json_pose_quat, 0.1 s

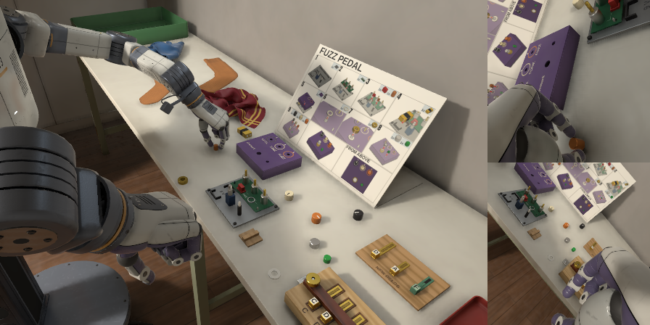R 401 -521 263, 0 0 -100, 80 60 0, 11, tips 15 29 124, 15 65 126, 6 44 74, -10 40 66, -21 39 60. L 573 81 21, 7 10 -99, -82 58 0, 7, tips 15 -31 125, 15 -62 126, 6 -44 74, -10 -41 66, -22 -39 60. Base. Camera 427 -817 627, 20 78 -60, 97 -24 1
{"right": {"position": [0.401, -0.521, 0.263], "rotation": [0.002, 0.446, 0.895, 0.000], "gripper": 0.011, "thumb": [0.015, 0.029, 0.124], "index": [0.015, 0.065, 0.126], "middle": [0.006, 0.044, 0.074], "ring": [-0.010, 0.040, 0.066], "little": [-0.021, 0.039, 0.060]}, "left": {"position": [0.573, 0.081, 0.021], "rotation": [0.055, -0.459, 0.886, 0.030], "gripper": 0.007, "thumb": [0.015, -0.031, 0.125], "index": [0.015, -0.062, 0.126], "middle": [0.006, -0.044, 0.074], "ring": [-0.010, -0.041, 0.066], "little": [-0.022, -0.039, 0.060]}, "base": [0.000, 0.000, 0.000]}

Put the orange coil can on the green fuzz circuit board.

{"right": {"ring": [-0.010, 0.040, 0.065], "little": [-0.021, 0.039, 0.059]}, "left": {"position": [0.572, 0.081, 0.020], "gripper": 0.000, "thumb": [0.015, -0.035, 0.125], "index": [0.016, -0.055, 0.126], "middle": [0.006, -0.043, 0.074], "little": [-0.021, -0.039, 0.059]}}
